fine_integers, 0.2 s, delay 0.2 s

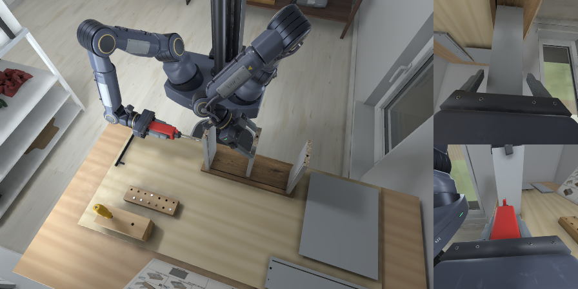R 385 -96 135, -1 98 -17, 100 1 2, 42. L 398 253 243, 1 77 -64, -100 1 0, 96. Base. Camera 856 282 988, -48 -17 -86, -31 95 -2
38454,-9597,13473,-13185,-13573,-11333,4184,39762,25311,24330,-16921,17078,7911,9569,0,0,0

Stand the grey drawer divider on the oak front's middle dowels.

38477,-9596,13504,-13178,-13566,-11337,3192,39741,23518,25742,-16925,17078,7904,9569,3,-2,-2
